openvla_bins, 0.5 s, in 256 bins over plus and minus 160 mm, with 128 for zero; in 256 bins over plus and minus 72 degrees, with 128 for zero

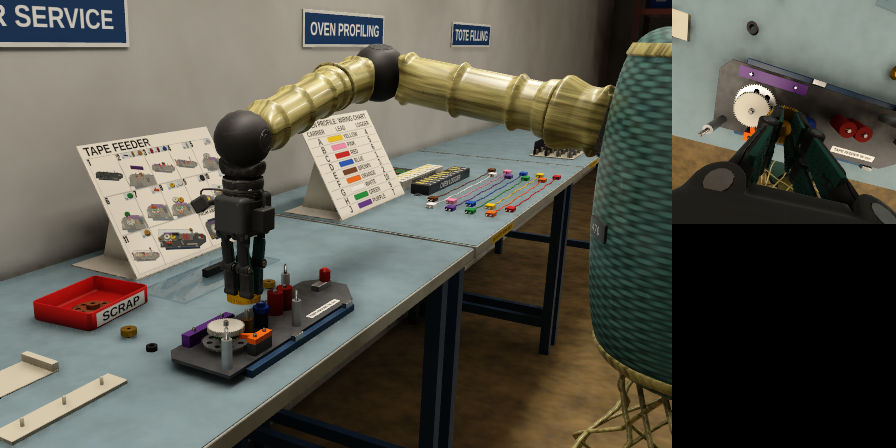R -147 95 1120, -3 97 26, 49 -21 85, 13. Base. Camera 488, 2 -97 -25

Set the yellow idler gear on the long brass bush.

131 134 131 128 128 128 17 128 128 128
